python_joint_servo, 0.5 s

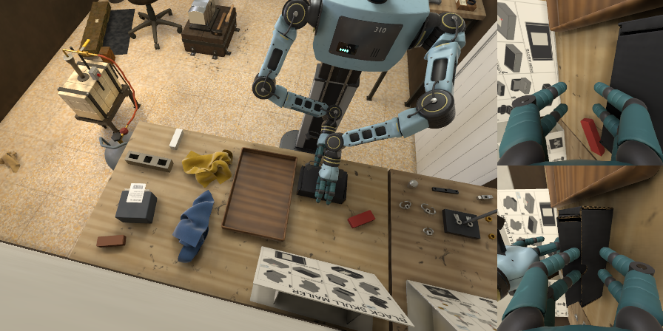R joints 30 22 -96 102 -35 -84 -80, 406 -16 63, 89 1 -46, -46 0 -89, 27, tips 19 -8 128, 19 36 131, -19 36 131, -19 -7 129. L joints 80 4 -125 83 -152 63 -64, 555 1 85, 74 2 -68, -68 -1 -74, 37, tips 19 27 131, 19 -26 131, -19 -27 131, -19 27 131. Torso joints 811. Base. Camera 969 -183 1054, -44 -12 -89, -24 97 -1
right.servo_j([0.516, 0.385, -1.673, 1.787, -0.617, -1.472, -1.396])
right.gripper.move(0.027)
right.move_thumb(0.019, -0.008, 0.128)
right.move_index(0.019, 0.036, 0.131)
right.move_middle(-0.019, 0.036, 0.131)
right.move_ring(-0.019, -0.007, 0.129)
left.servo_j([1.404, 0.078, -2.188, 1.451, -2.657, 1.103, -1.117])
left.gripper.move(0.037)
left.move_thumb(0.019, 0.027, 0.131)
left.move_index(0.019, -0.026, 0.131)
left.move_middle(-0.019, -0.027, 0.131)
left.move_ring(-0.019, 0.027, 0.131)
torso.move(0.811)
base.move(0.000, 0.000, 0.000)

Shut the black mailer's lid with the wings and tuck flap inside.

right.servo_j([0.494, 0.371, -1.718, 1.749, -0.738, -1.504, -1.340])
right.gripper.move(0.028)
right.move_thumb(0.019, -0.009, 0.129)
right.move_index(0.019, 0.035, 0.131)
right.move_ring(-0.019, -0.009, 0.130)
left.servo_j([1.431, 0.109, -2.172, 1.591, -2.618, 1.181, -1.099])
left.gripper.move(0.040)
left.move_thumb(0.019, 0.030, 0.131)
left.move_index(0.019, -0.027, 0.131)
left.move_ring(-0.019, 0.033, 0.131)
